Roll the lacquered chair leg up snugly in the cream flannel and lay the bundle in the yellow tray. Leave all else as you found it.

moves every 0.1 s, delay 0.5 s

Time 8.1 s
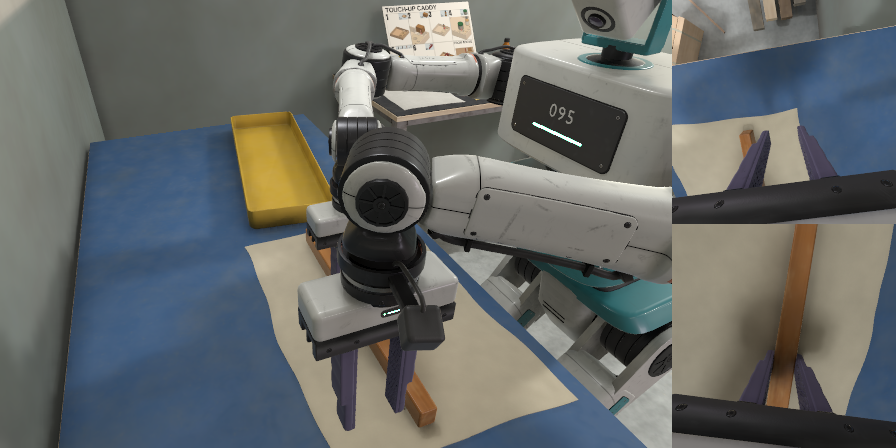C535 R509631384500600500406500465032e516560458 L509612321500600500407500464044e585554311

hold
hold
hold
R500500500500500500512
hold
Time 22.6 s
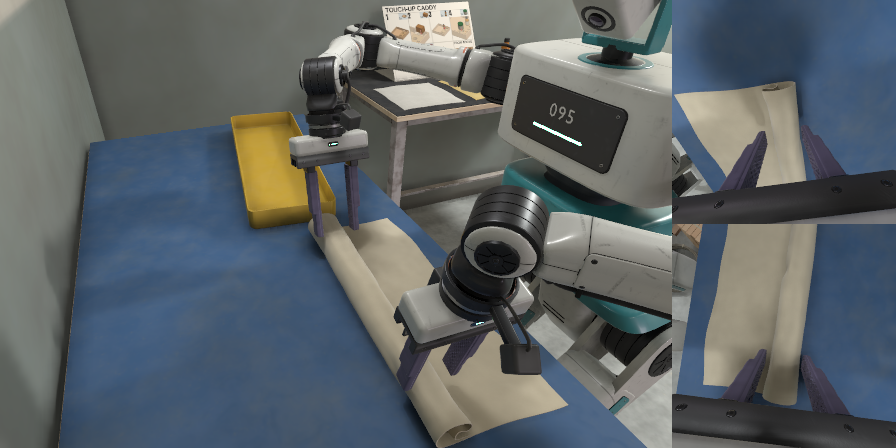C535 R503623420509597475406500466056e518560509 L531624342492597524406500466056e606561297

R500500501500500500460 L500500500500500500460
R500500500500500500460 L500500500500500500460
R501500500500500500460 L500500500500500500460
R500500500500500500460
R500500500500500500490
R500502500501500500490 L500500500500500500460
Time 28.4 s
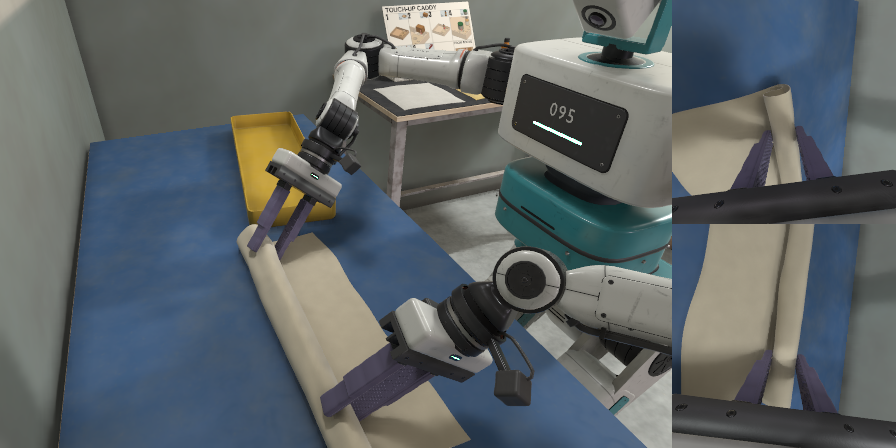C535 R471625408454575453428438470038e520566514 L503626331435576499428438469038e613566294

R509502503507500484500 L508499505507500484500
R506497502504500490500 L505495503504500490500
R502490501 L502490501501500496500
R500490500 L500490500
R500496500
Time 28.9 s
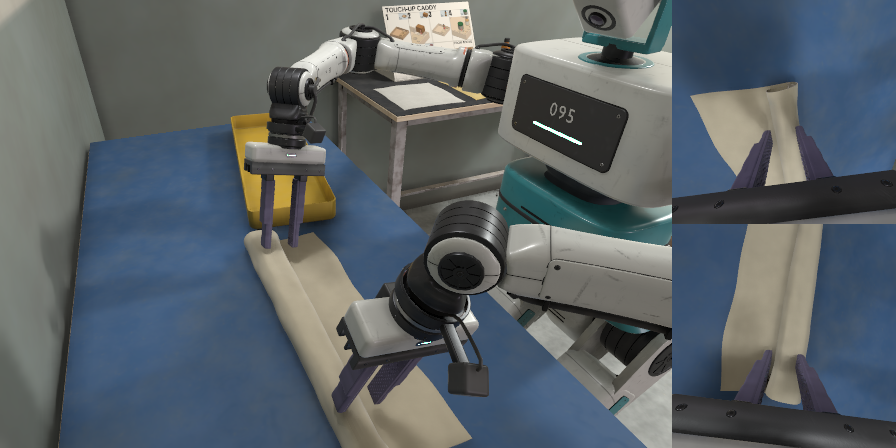C535 R478623411494595469410482461038e516559501 L509624334473595517410481462038e600560300

hold
hold
R493500497501501499518 L495500497501500499518
R487501493502501497500 L489501495501501497500
R485507492502501497500 L487507494501501496500
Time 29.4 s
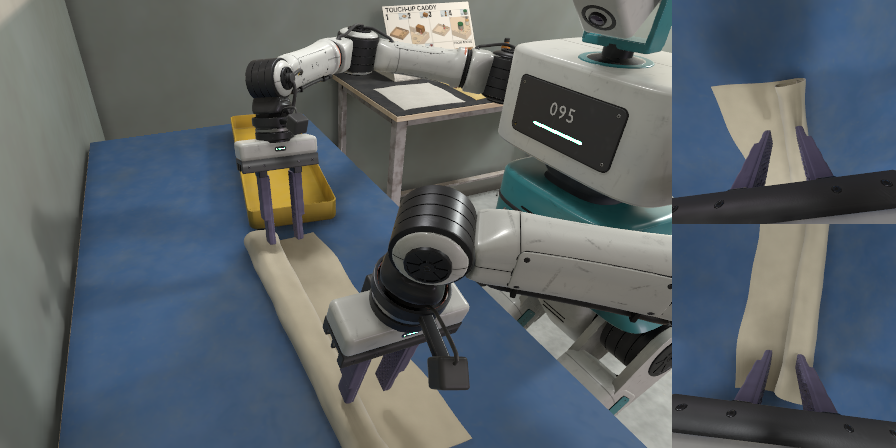C535 R481620412506596474408495461038e514559494 L510620335485596522408495461038e594558303

R487512494501501497500 L490511495501501497500
R493514497 L495513497
R498513499e500501498 L498513499500500500500
R500508500e500499501 L500509499e500500500
hold
hold
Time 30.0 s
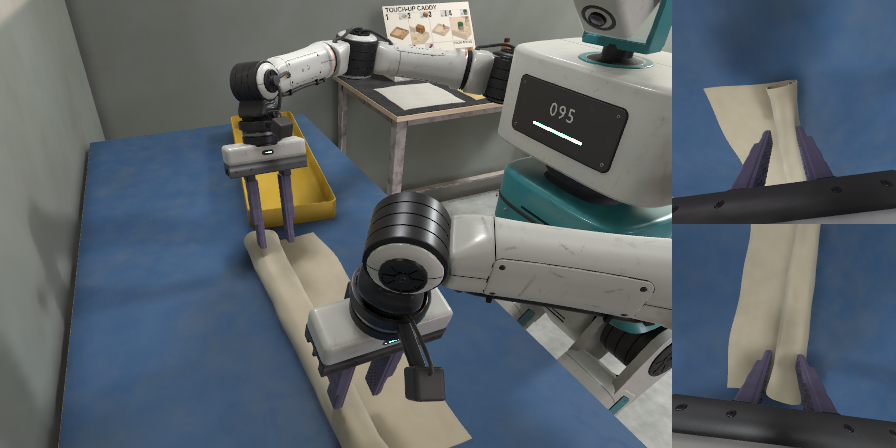C535 R476622410509597476408499462042e513559488 L507622333489597523407499462039e588559307

hold
R499500500500500500460 L500500500500500500460
R500500500500500500460 L500500500500500500460
R500500500500500500460 L500500500500500500460
R500500500
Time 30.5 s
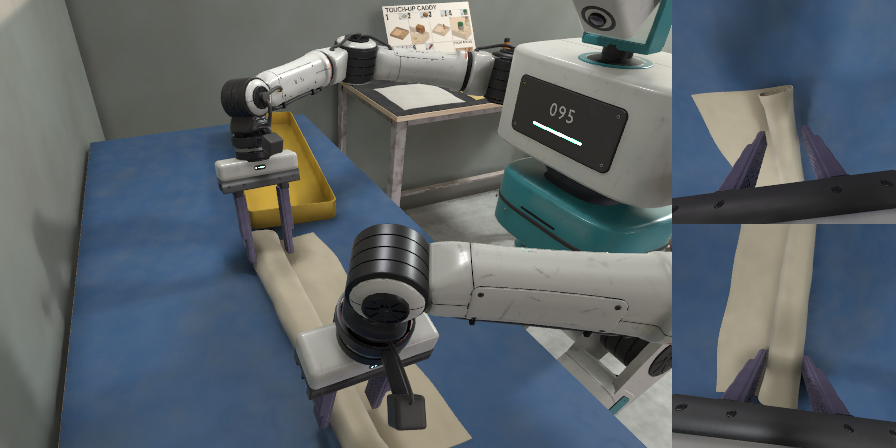C535 R474627409510597476407500462056e513561485 L505627332490597524407500463056e587560308

R500500500500500500490 L500500500500500500461
R500500500500500500490
R500500500500500500490
R500500500500500500490
hold
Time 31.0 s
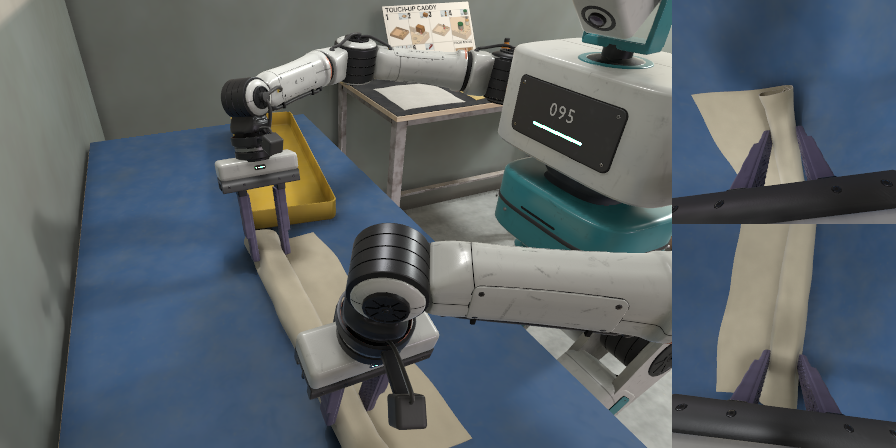C535 R474627409510597476407500462039e513561485 L505627332490597524407500462030e587560308

hold
R500500500500500502500 L500500500500499501500
R501499501497500509500 L501500500497499508500
R502498502494500516500 L503499500493499516500
R505498503491500522500 L505499501491499522500
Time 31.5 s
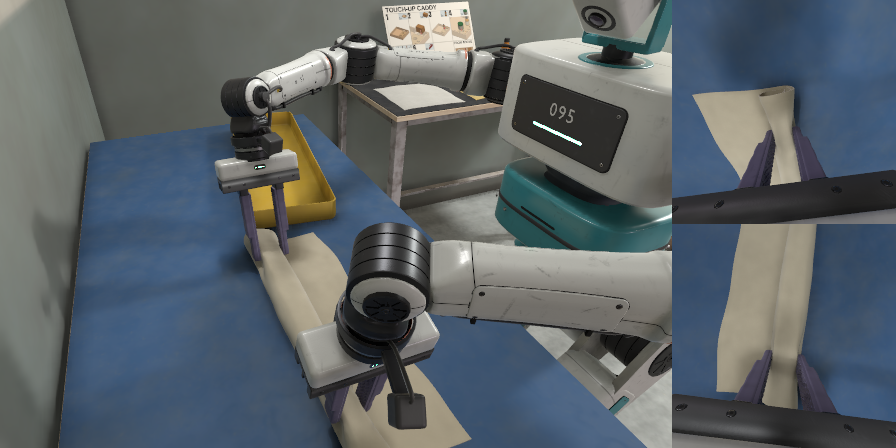C535 R474627409510597476407500463038e513561485 L505627332490597524407500463028e587560308

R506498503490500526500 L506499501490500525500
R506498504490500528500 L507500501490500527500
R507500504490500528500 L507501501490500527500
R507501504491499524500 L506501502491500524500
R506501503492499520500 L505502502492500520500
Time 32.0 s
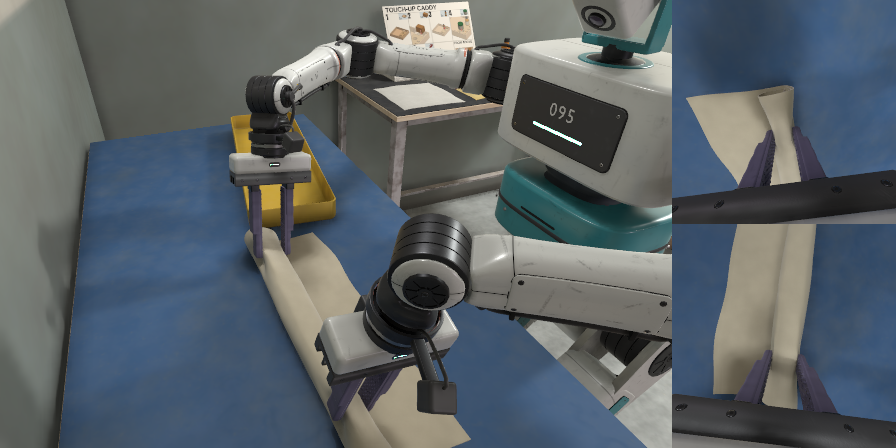C535 R475626409493595470409482463039e514560493 L506626333474595517409481463028e594560303

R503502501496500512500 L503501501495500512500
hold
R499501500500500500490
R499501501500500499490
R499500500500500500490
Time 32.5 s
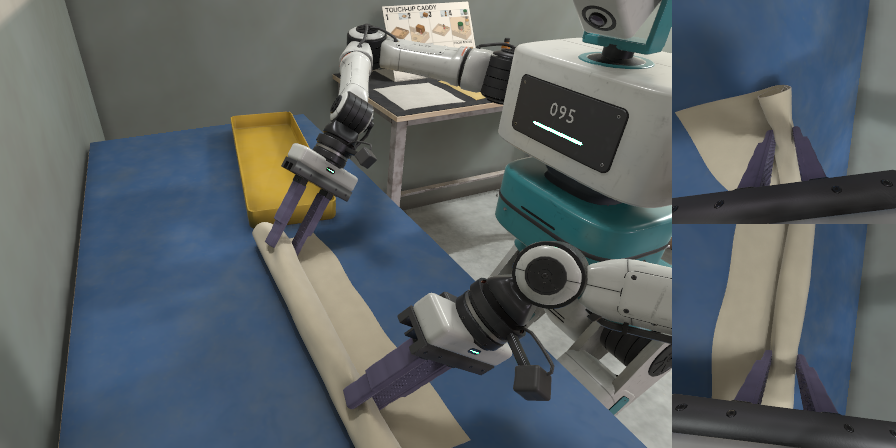C535 R479625411451573453430435472039e520562515 L509626334431573501430435471028e617564293

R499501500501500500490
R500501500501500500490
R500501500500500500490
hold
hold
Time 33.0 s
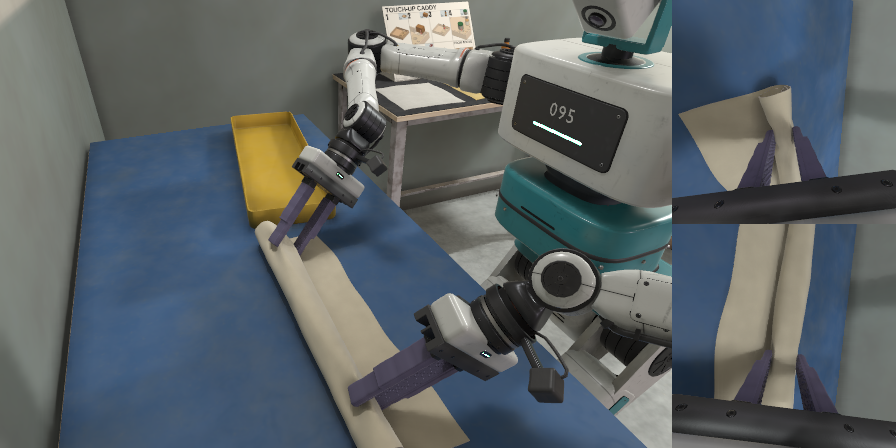C535 R479625411446568451434429474039e522565517 L510626334426568499435429473028e621567292

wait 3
R499501500501500500510 L500501500500500499510
R499501500501500500506 L500501500500500499506
hold
hold
R500499500500500500495
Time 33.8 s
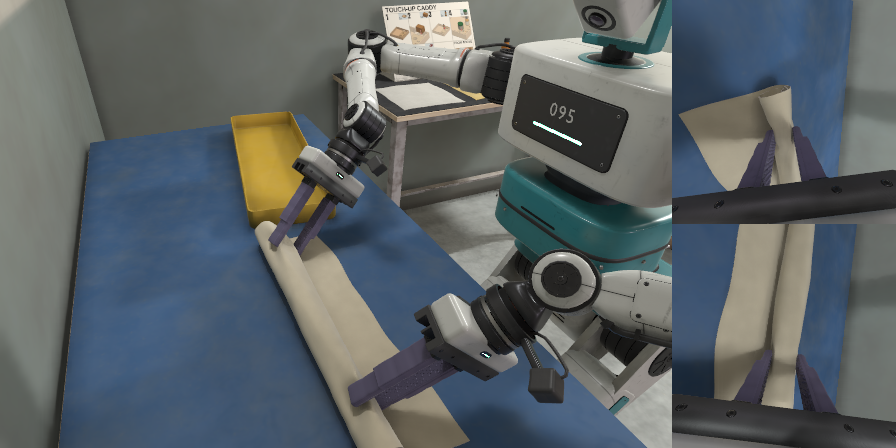C535 R479625411446568451434429474039e521565517 L510626334426568499435429473028e621567292

hold
hold
hold
R502500501502500495500 L501500500502500496500
R506499503506500485500 L505499501506500486500
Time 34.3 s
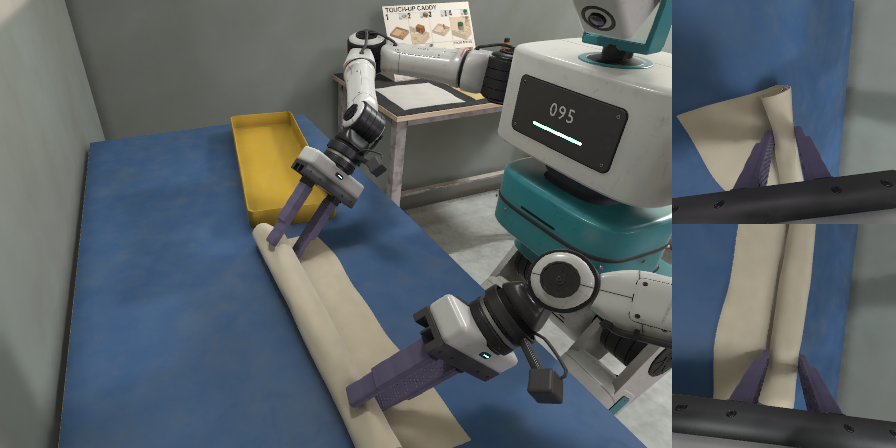C535 R479625411446569452435429473045e521565517 L510626334427568499435429473034e620567292

R509497504509500478500 L508498503509500477500
R511496505510500475500 L510498504510500474500
R514496505510500474500 L511498505510500474500
R515497505509500475500 L511499505509500476500
R514498504508500478500 L509500505509500479500e473493511
R511499503507500482500 L508501504508500482500e475494511
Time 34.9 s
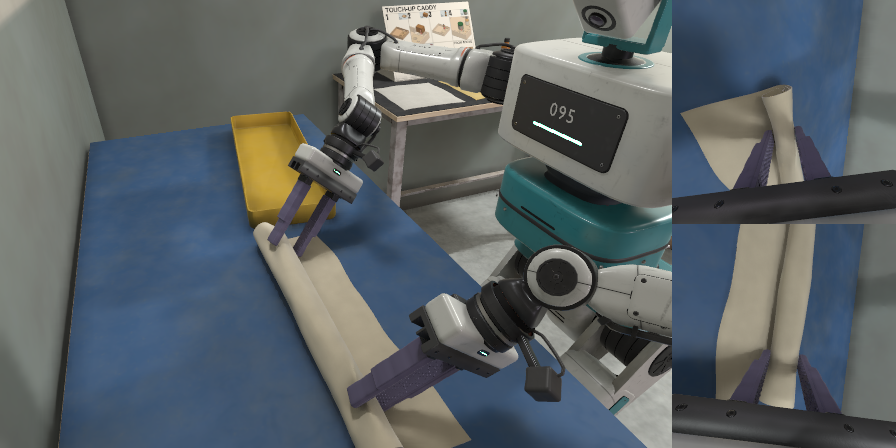C535 R480625411453576455428437471044e521562516 L511626334433575502428437470034e619565293

R509498502505500486500 L507499503506500486500
R505494502503500492500 L504494502503500492500
R502490501 L501490501
R500492500 L500492500
hold
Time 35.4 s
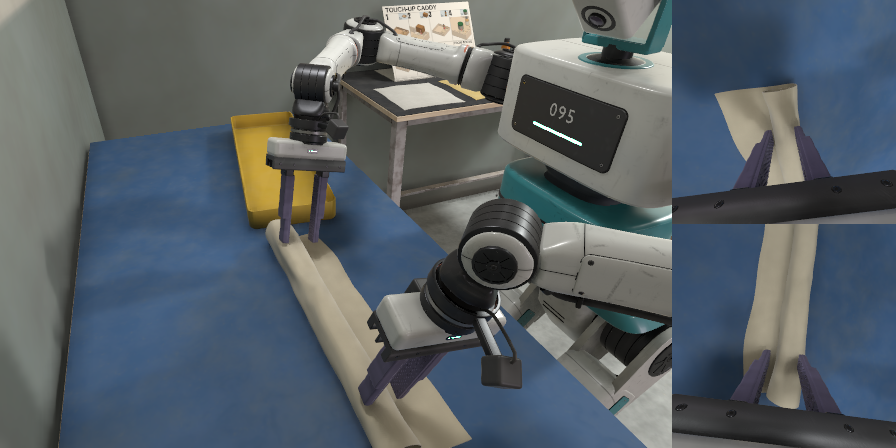C535 R487622414492595469409481463044e517556505 L516625336473595517409481463034e605558298

hold
hold
R493500497501500499512 L494500498500501499522
R486501494501501497500 L489501496501501497500
R485506494501502496500e496502483 L487506495501501496500
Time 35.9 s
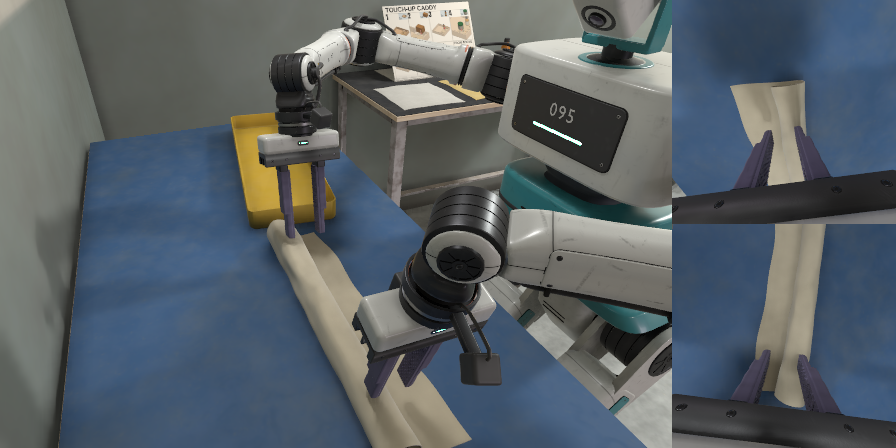C535 R490619415505596474407495463044e516555501 L518622337486596523407495462034e600556300

R487512495501501497500e497503485 L489509496501501497500
R492517497 L494512498
R497520499 L497512499
R500514500 L499507499
L500503500
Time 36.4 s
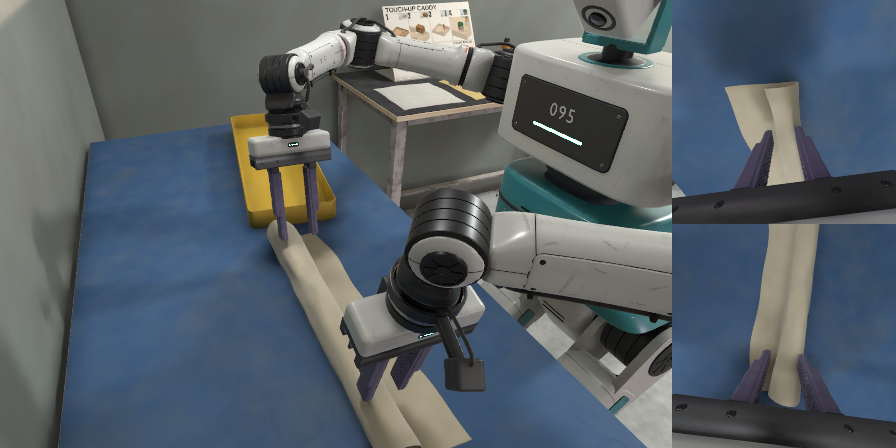C535 R486620413508597475407498463054e515556498 L515622336489597523407498463034e597556302

L501501500
hold
hold
hold
R500500500500500500460 L500500500500500500460
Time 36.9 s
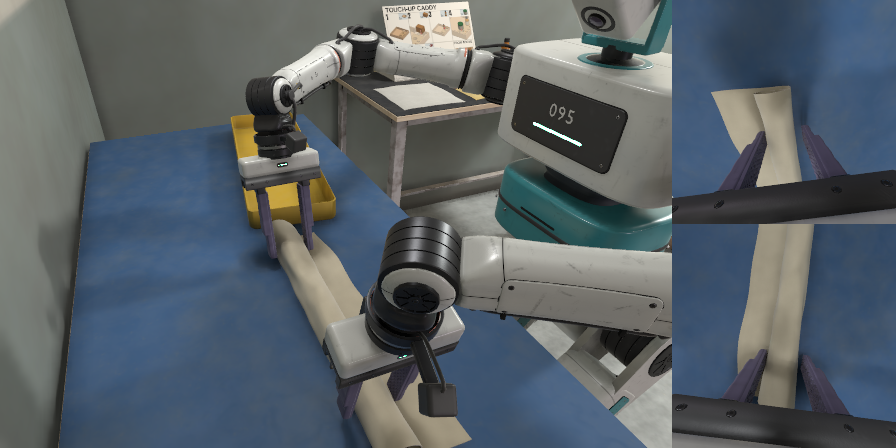C535 R483627412510597476407500464056e514559493 L512627335491597524407500464056e592559304

R500500500500500500460 L500500500500500500460
R500500500500500500460 L500500500500500500460
L500500500500500500460
R500500500500500500460 L500501500500500500490
R500501500500500500490 L500501500500500500490
R500501500500500500490 L500501500500500500490
R500501500500500500490
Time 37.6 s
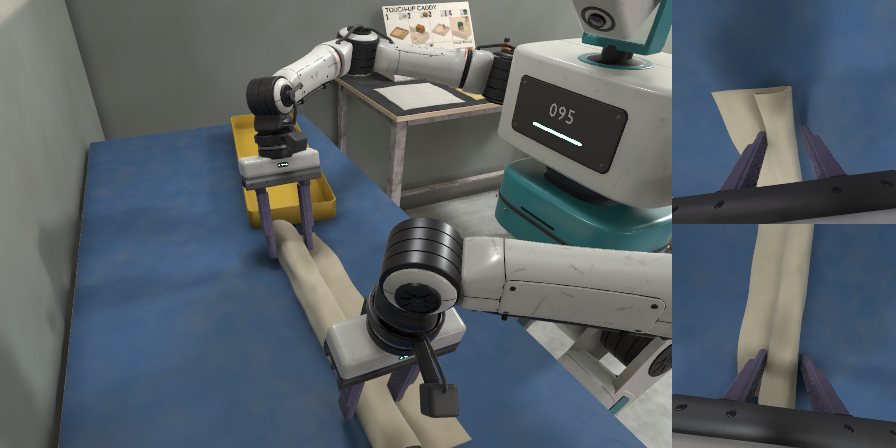C535 R483627412509597476407500464056e514559494 L513627335491597524407500464044e593559304

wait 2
R500500500499500504500 L500500500499500504500
R501499501496500512500 L501499500495500512500
R503499502492500520500 L504499501492500519500
R504498503490500526500 L506498501490500525500
R505499504490500528500 L506498501489500527500
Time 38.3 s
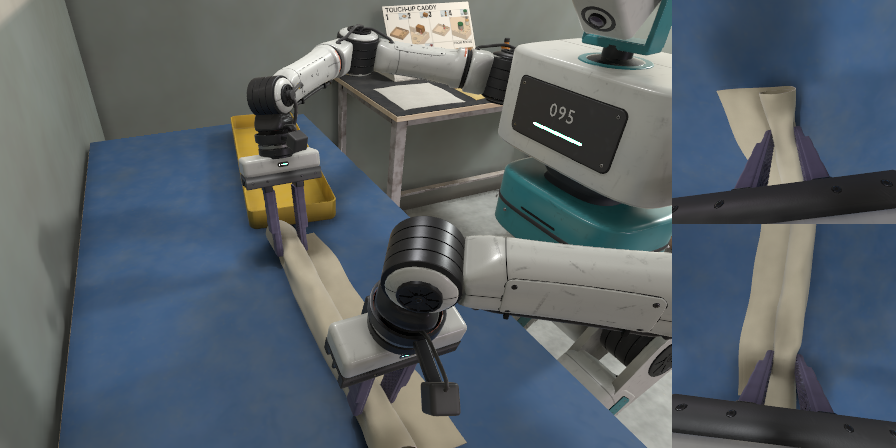C535 R483627412509597476407500464033e514559494 L513627335490597524407500464033e593559304

R506500504490500528500 L506499501490500527500
R505500503490500525500 L506500501491500525500
R505501503491500522500 L506501501492500522500
R503501502494500516500 L504501501494500515500
R501500501497500508500 L502501500497500507500e507503499
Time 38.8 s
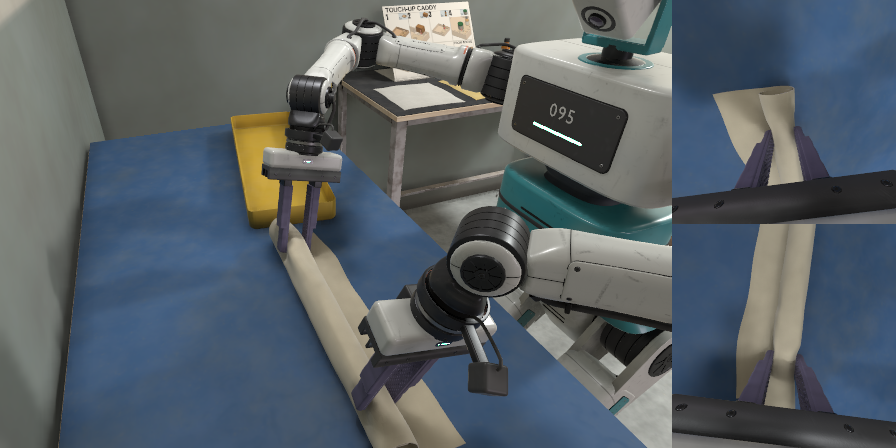C535 R484626413483592466411471466033e518557507 L514626336464592513411470466033e607559297

hold
hold
hold
R499500500500500500510 L500501500501499499510
R499500500500500500506 L500501500501499499506
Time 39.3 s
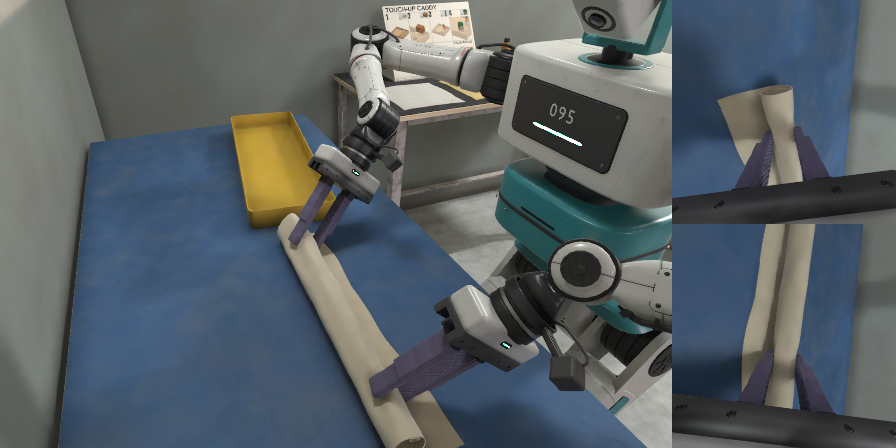C535 R488626414447570452433431474033e523564520 L517626337428569500433430475033e625566292

L500501500500500499500
hold
hold
L499499500
hold
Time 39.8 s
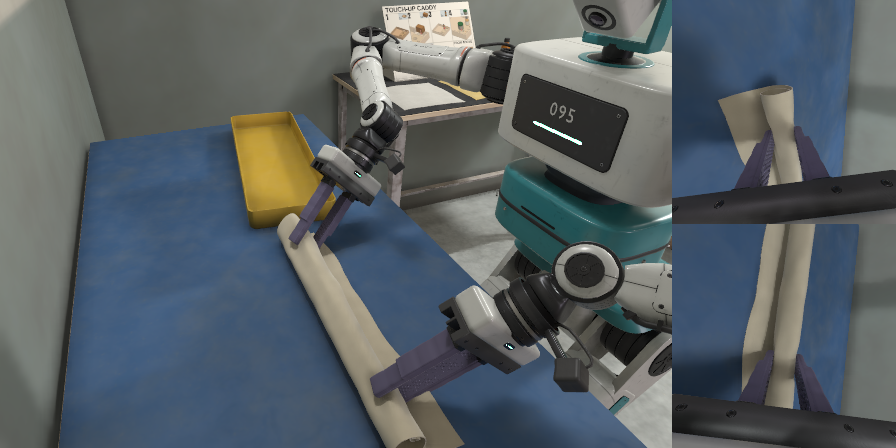C535 R487626414446569451434430475033e523564520 L517626337426568500435429475033e625566292

hold
hold
hold
hold
hold
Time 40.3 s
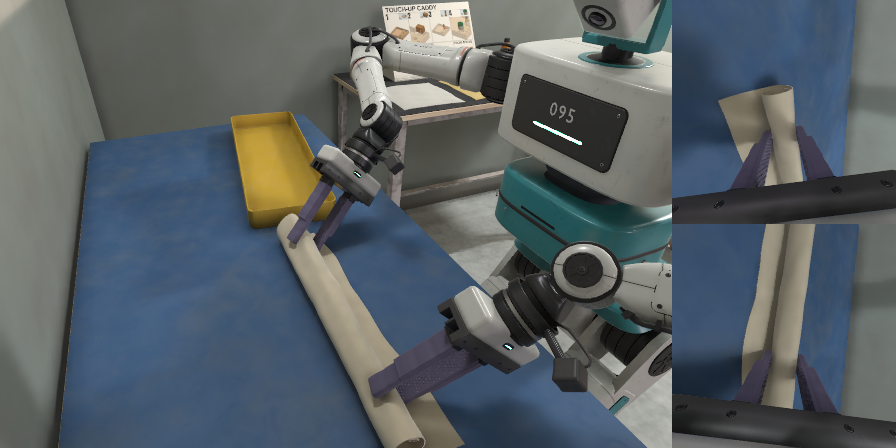C535 R487626414446569451434430475039e523564520 L517626337427568500434429475039e625565292

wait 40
R501500501501500499500 L501500500501500499500
R506497503504500491500 L503500500504500490500
R511494505508500481500 L505499501507500481500
R513493505510500476500 L507497504509500476500
R514495505510500474500 L510496505510500474500
R514498505509500475500 L512496505510500475500
R513500504509500477500e493492481 L512497506509500477500
R512501503508500480500e493494480 L510499506508500480500
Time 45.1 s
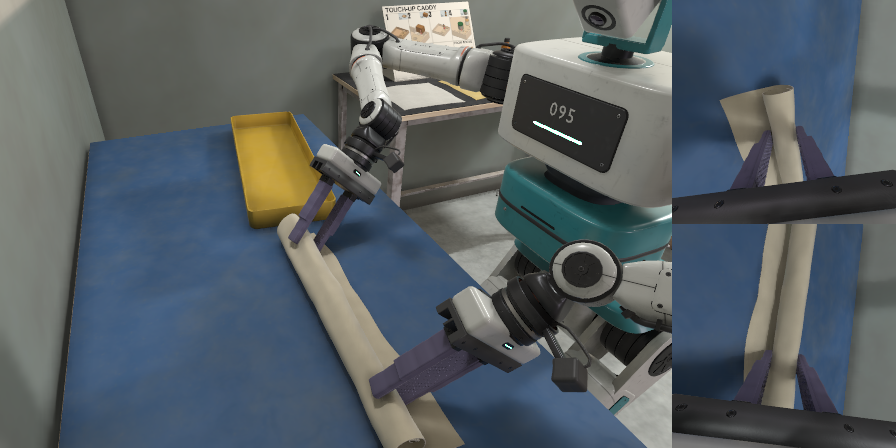C535 R488626414450573453430434473039e523562520 L518626337431573501430434473039e624564292

R510501503507500483500 L508499504507500483500
R506497502504500489500 L506496502505500489500
R503491501 L503491501
R501491501 L500490501
L500495501
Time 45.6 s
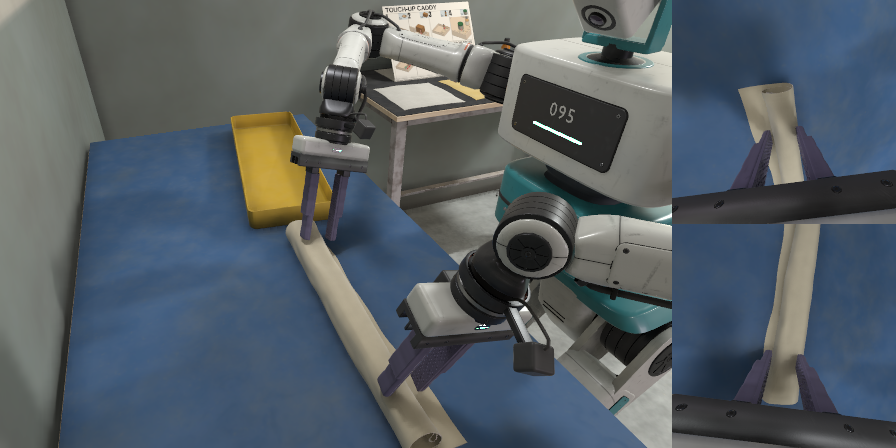C535 R495623417488594468409476465039e520554512 L523624339470594516409477465039e611556296

R500500500
hold
R500500500500500499517 L500500499500500500517
R494500498501501498500 L496500498500500499500
R488500495501501497500 L490500496501501497500
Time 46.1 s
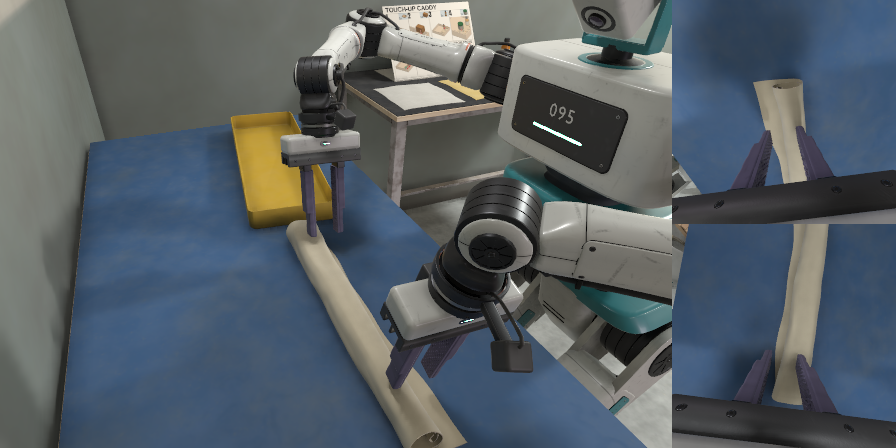C535 R498621418504596474407494464039e519553507 L525621340486596523407495464039e605555298

R485505494501501497500 L487504495501501497500e485498507
R486510494501501498500 L488510496501501497500
R491513496501501499500 L492513497
R496515499 L497515498
R499510500 L500510499500500500500
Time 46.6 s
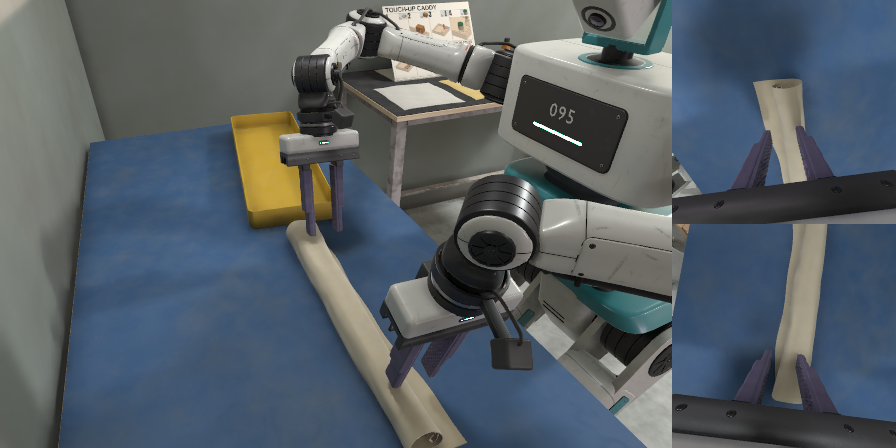C535 R497620418505596474407496465039e518553506 L525621340486596523407495464039e604555298

R500504500 L500504500
hold
hold
R500500500500500500460 L500500500500500500460
R500500500500500500460 L500500500500500500460
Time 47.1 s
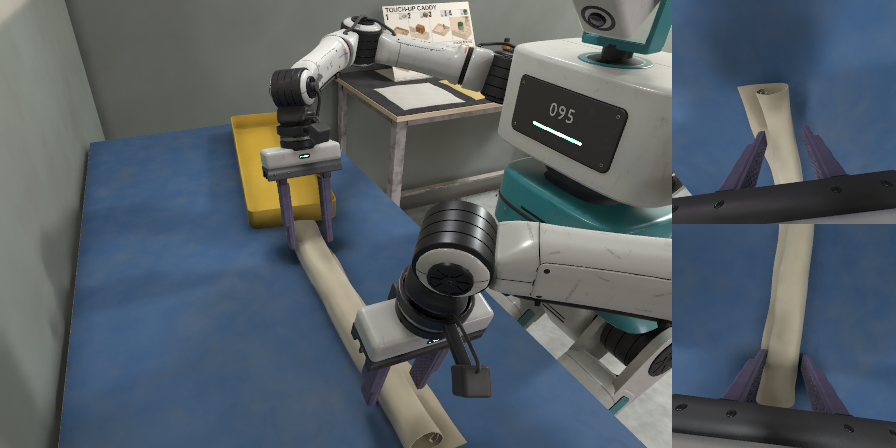C535 R492626415509597476406500466056e516556500 L520626338491597524406500466056e598556301

R500500500500500500460 L500500500500500500460
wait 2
R500500500500500500490 L500500500500500500463
R500500500500500500490
R500500500500499500490
R500500500500499500490
hold
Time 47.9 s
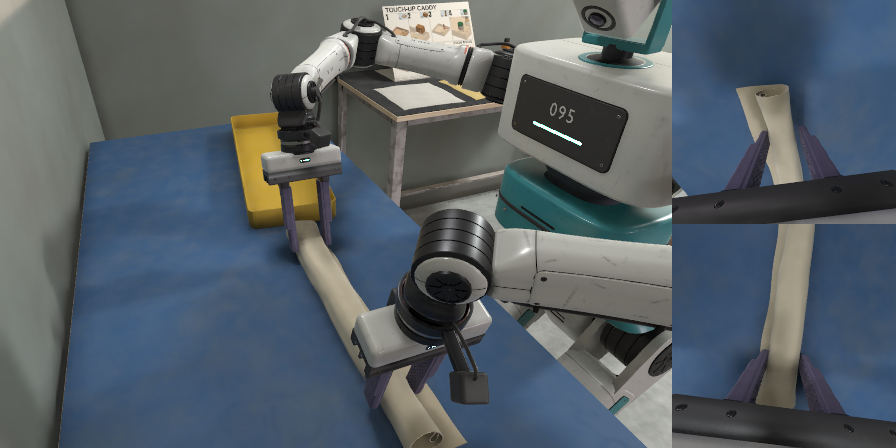C535 R492627415508597476406500466042e516556500 L520627338491597524406500466037e598557301

hold
R501500501498500506500 L501499500498500506500
R502499502495500514500 L503499501495500514500
R505498503492499521500 L505499501492500522500
R506498503491499526500 L506499501490500526500
R507498503491499528500 L507500501490500528500
R507499503491499527500 L506501501490500528500
R506500503491500524500 L506501501491500525500
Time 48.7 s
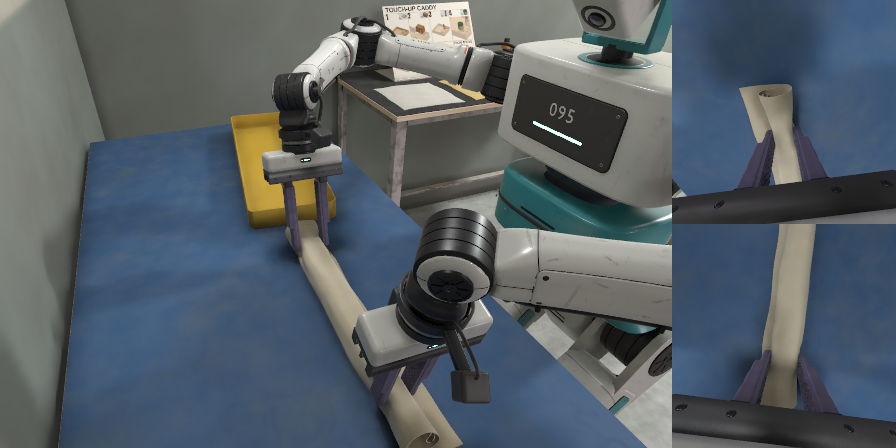C535 R492627415505597475406496467040e516555502 L520627338488597523406497466030e600557300

R506501502493500521500e503514511 L505502501493500521500
R504501501495500514500e501510504 L503502501495500514500
L501501500498500506500
hold
hold
